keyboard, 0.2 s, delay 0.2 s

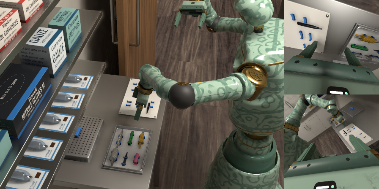R 216 865 1566, -32 48 -82, -86 21 46, 110. L -11 1131 1265, -22 98 3, -17 -1 -99, 90. Camera 1189, 0 63 77, 100 0 0

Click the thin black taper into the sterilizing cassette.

L> d17 f2 w27 l1
